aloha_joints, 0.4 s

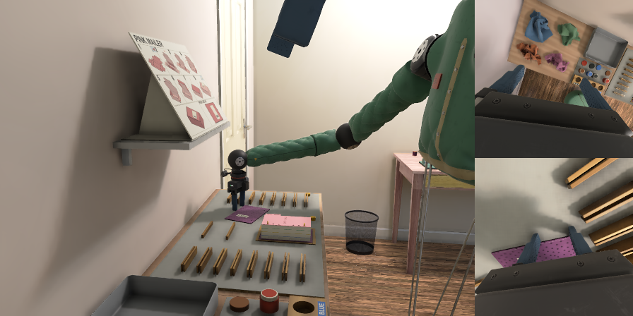R joints 26 52 -37 83 -124 82 40, 743 -548 21, 0 -1 -100, -40 -92 1, 56. L joints 33 111 -29 105 105 -69 7, 587 762 604, 36 2 -93, 4 -100 0, 110. Torso joints 870. Base. Camera 598 1050 573, 9 -97 -21, -100 -9 -1
[0.579, 1.933, -0.512, 1.826, 1.840, -1.212, 0.119, 1.00, 0.462, 0.902, -0.638, 1.448, -2.158, 1.438, 0.693, 0.51, 0.870, 0.000, 0.000, 0.000]

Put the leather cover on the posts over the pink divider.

[0.578, 1.932, -0.511, 1.825, 1.839, -1.213, 0.120, 1.00, 0.356, 0.954, -0.583, 1.558, -2.154, 1.432, 0.967, 0.51, 0.870, 0.000, 0.000, 0.000]
